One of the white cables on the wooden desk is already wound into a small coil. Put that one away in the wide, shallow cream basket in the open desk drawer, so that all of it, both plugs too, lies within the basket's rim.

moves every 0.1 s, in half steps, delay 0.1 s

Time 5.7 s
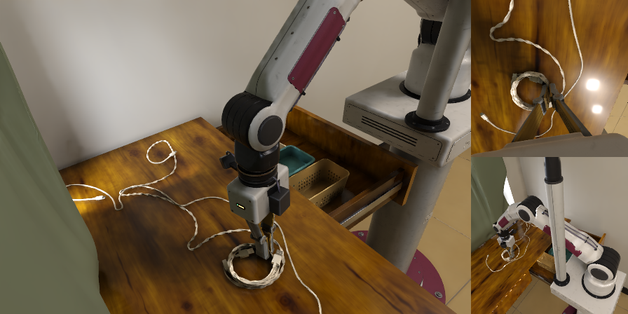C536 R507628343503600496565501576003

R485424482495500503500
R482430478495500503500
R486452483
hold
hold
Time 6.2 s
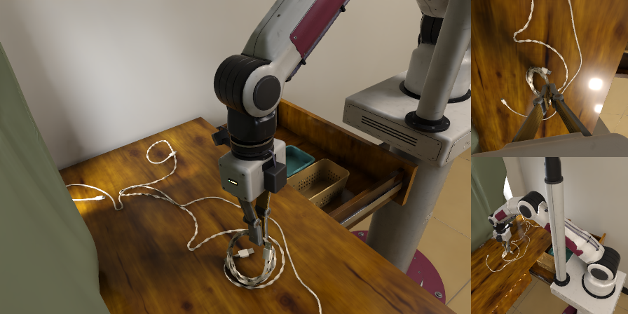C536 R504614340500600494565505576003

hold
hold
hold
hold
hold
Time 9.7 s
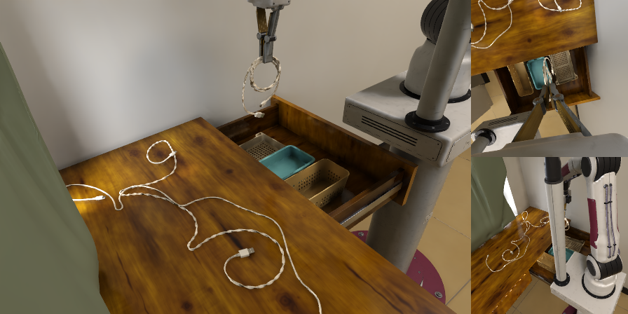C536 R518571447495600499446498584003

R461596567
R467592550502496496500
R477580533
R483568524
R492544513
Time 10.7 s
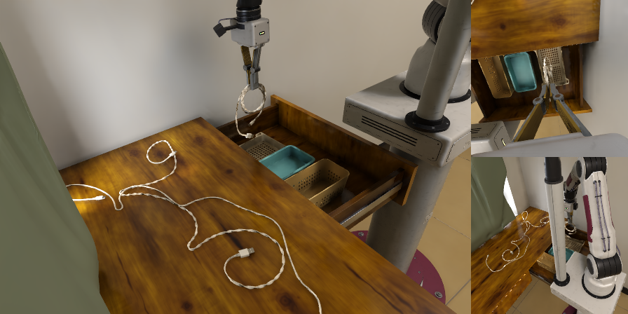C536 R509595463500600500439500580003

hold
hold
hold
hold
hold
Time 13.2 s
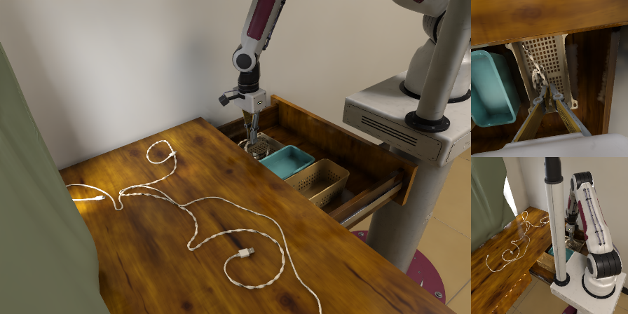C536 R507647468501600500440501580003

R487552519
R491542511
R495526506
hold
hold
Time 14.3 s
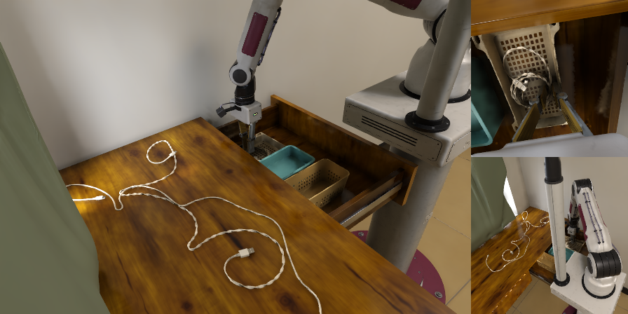C536 R503659474500600500440500580016

hold
R500496500
R500476500
R500450500
R503418500
R506396501500500500540
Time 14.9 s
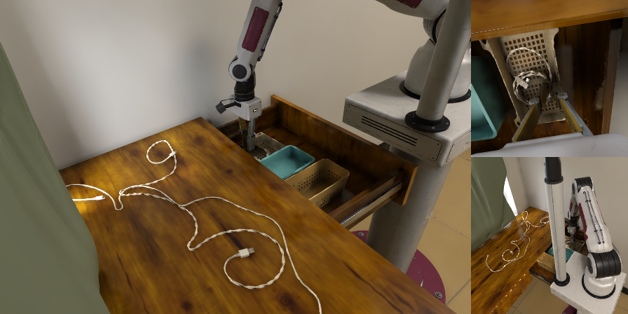C536 R503654474500600500440500580016

R512382499500500500540
R516376498500500500540
R523376498499500498540
R527376500499500498540
R529380499499500498533
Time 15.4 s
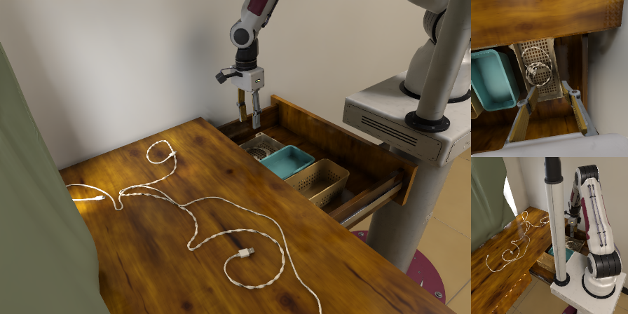C536 R506629474499600500439500580056

R529388499
R519422499
hold
hold
hold
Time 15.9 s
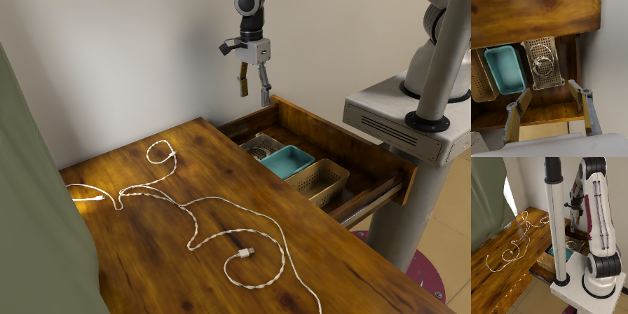C536 R511611474500600500440500580089

hold
hold
hold
hold
hold
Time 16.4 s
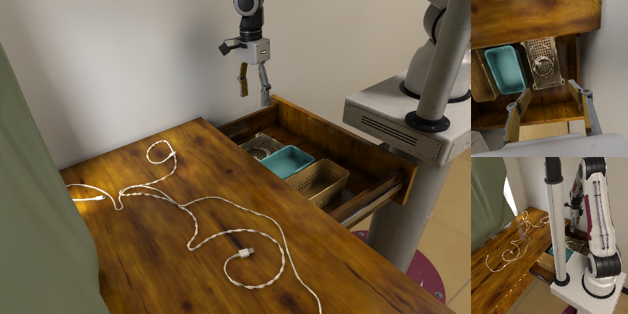C536 R510611474500600500439500580089

hold
hold
hold
hold
hold
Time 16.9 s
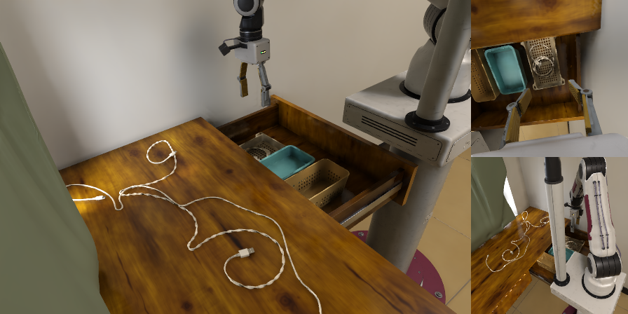C536 R510611474500600500439500580089

done
